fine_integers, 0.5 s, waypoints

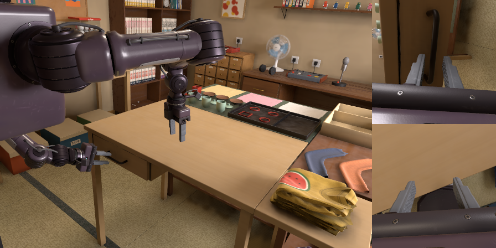R 534 -150 892, 8 -3 -100, -34 -94 0, 59. L 435 155 708, 91 -18 -37, -38 0 -93, 28. Base. Camera -202 -709 1332, 75 53 -39, 60 -80 6
53366,-15010,89180,30761,-5395,1308,5950,43534,15529,70833,-14280,16159,-11612,2780,0,0,0

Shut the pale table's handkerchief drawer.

53374,-15009,89171,30758,-5393,1308,5950,38011,16917,74518,-14571,16624,-11496,2780,3,-7,3
